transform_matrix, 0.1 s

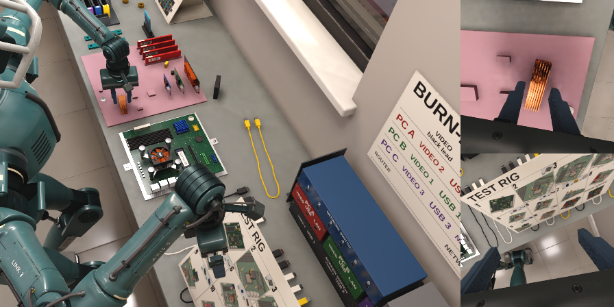R 446 -401 362, 18 -1 -98, -4 -100 0, 110. L 334 304 30, 0 0 -100, -100 1 0, 34. Base. Camera 296 -757 1170, 23 55 -80, 96 -25 11
right matrix: 0.984 -0.035 0.175 0.446 -0.034 -0.999 -0.009 -0.401 0.175 0.003 -0.985 0.362; gripper: 0.110
left matrix: -0.005 -1.000 0.003 0.334 -1.000 0.005 0.001 0.304 -0.001 -0.003 -1.000 0.030; gripper: 0.034
base: 0.000 0.000 0.000

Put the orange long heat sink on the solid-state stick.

left matrix: -0.004 -1.000 0.005 0.335 -1.000 0.004 0.001 0.305 -0.001 -0.005 -1.000 0.015
